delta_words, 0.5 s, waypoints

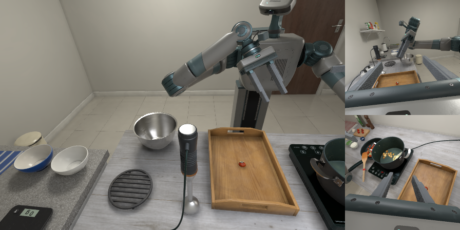R 347 338 582, 38 73 -57, -93 28 -25, 60. L 575 283 578, -99 7 13, 13 -1 99, 128. Camera 1535, -4 56 83, 100 8 0

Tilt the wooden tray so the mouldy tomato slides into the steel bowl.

R right 52 down 213 near 36 tipnear 6 cw 23 tipleft 16 L right 1 tipaway 0
